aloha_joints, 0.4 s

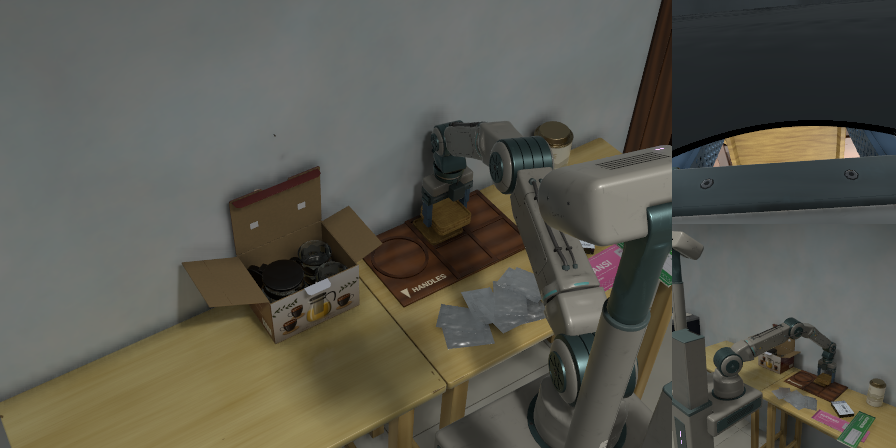R joints 19 67 7 59 -8 54 -13, 707 -181 795, 0 0 -100, 3 -100 0, 90. Torso joints 527. Base. Camera -489 733 2214, 64 -33 -70, -49 -87 -3
[0.327, 1.170, 0.115, 1.025, -0.132, 0.948, -0.230, 0.82, 0.527, 0.000, 0.000, 0.000]

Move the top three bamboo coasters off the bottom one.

[0.415, 1.247, 0.118, 0.856, -0.131, 1.039, -0.335, 0.74, 0.527, 0.000, 0.000, -0.001]
